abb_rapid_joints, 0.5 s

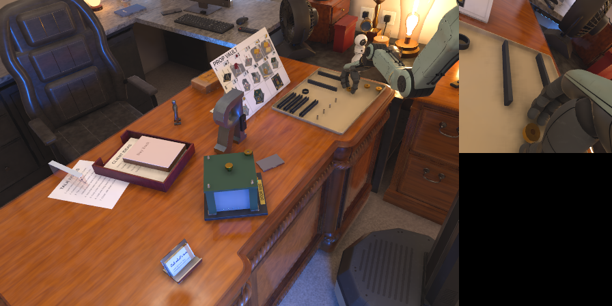R joints 62 23 66 10 -53 -16, 425 -547 23, 0 0 -100, 65 -76 0, 39, tips 19 27 149, 30 85 150, 9 85 150, -13 48 80. Torso joints 727. Base. Camera 243 1076 983, 36 -67 -65, -91 -41 -8
MoveAbsJ [61.9,22.5,65.7,9.7,-52.5,-16.2], vmax, fine, tool0;
g_MoveTo 38.8;
Set_thumb [19.0,26.9,148.8];
Set_index [30.4,84.6,149.7];
Set_middle [8.7,85.1,149.8];
Set_ring [-13.4,48.2,79.5];
Set_torso [727.2];
Set_base [0.0,0.0,0.0];

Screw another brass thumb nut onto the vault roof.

MoveAbsJ [61.9,22.5,65.6,9.7,-52.3,-16.2], vmax, fine, tool0;
g_MoveTo 23.0;
Set_thumb [19.0,35.7,148.1];
Set_index [30.4,77.3,149.7];
Set_middle [8.6,75.9,149.8];
Set_ring [-13.3,48.2,78.7];
